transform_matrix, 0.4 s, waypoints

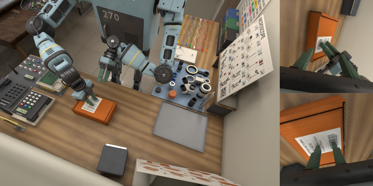R 464 -4 877, 0 38 -93, -100 -2 -1, 30. L 364 13 956, 79 -1 -61, 61 2 79, 70. Base. Camera 761 335 1612, -52 -14 -85, -35 93 7
right matrix: 0.018 -1.000 0.004 0.464 -0.927 -0.015 0.375 -0.004 -0.375 -0.010 -0.927 0.877; gripper: 0.030
left matrix: -0.005 0.613 0.790 0.364 1.000 0.016 -0.006 0.013 -0.016 0.790 -0.613 0.956; gripper: 0.070
base: 0.000 0.000 0.000

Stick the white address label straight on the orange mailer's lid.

right matrix: 0.016 -1.000 -0.002 0.463 -0.930 -0.015 0.367 -0.025 -0.367 -0.004 -0.930 0.912; gripper: 0.049
left matrix: -0.005 0.615 0.789 0.365 1.000 0.016 -0.006 0.013 -0.016 0.788 -0.615 0.955
